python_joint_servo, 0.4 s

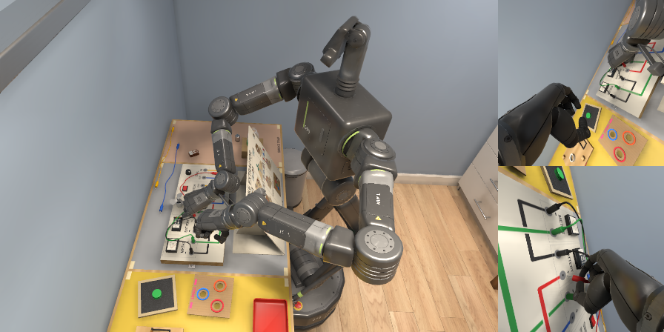R joints 64 18 -99 91 16 -83 66, 498 -64 52, 16 -42 -89, 97 25 6, 1, tips 18 34 106, 19 57 109, 7 44 65, -10 42 58, -21 41 53. L joints 99 59 -104 112 75 -42 8, 486 196 250, 19 8 -98, -65 76 -7, 9, tips 18 -30 106, 18 -64 108, 6 -44 74, -10 -40 66, -21 -39 59. Torso joints 376. Base. Camera 599 761 1118, -26 -66 -70, -94 33 4
right.servo_j([1.118, 0.307, -1.726, 1.593, 0.283, -1.441, 1.160])
right.gripper.move(0.001)
right.move_thumb(0.018, 0.034, 0.106)
right.move_index(0.019, 0.057, 0.109)
right.move_middle(0.007, 0.044, 0.065)
right.move_ring(-0.010, 0.042, 0.058)
right.move_little(-0.021, 0.041, 0.053)
left.servo_j([1.723, 1.034, -1.820, 1.963, 1.310, -0.738, 0.137])
left.gripper.move(0.009)
left.move_thumb(0.018, -0.030, 0.106)
left.move_index(0.018, -0.064, 0.108)
left.move_middle(0.006, -0.044, 0.074)
left.move_ring(-0.010, -0.040, 0.066)
left.move_little(-0.021, -0.039, 0.059)
torso.move(0.376)
base.move(0.000, 0.000, 0.000)

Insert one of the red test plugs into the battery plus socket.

right.servo_j([1.107, 0.303, -1.730, 1.577, 0.272, -1.428, 1.165])
right.gripper.move(0.000)
right.move_thumb(0.018, 0.038, 0.105)
right.move_index(0.019, 0.052, 0.106)
right.move_ring(-0.011, 0.042, 0.058)
right.move_little(-0.021, 0.041, 0.052)
left.move_thumb(0.018, -0.029, 0.106)
left.move_index(0.017, -0.064, 0.108)
left.move_middle(0.006, -0.044, 0.075)
left.move_little(-0.021, -0.039, 0.060)
base.move(0.000, 0.000, 0.001)
